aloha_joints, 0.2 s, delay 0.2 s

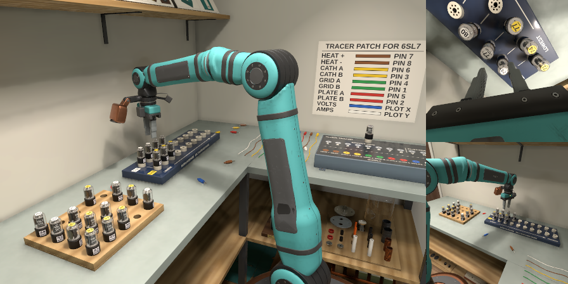R joints 37 8 91 0 80 -81, 609 -407 145, 0 0 -100, -70 72 0, 42. Base. Camera 227 745 514, 11 -94 -33, -99 -11 -2
[0.638, 0.147, 1.596, -0.003, 1.394, -1.408, 0.38, 0.000, 0.000, 0.000]

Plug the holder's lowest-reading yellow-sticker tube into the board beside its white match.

[0.478, 0.095, 1.662, 0.007, 1.380, -1.242, 0.38, 0.000, 0.000, 0.000]
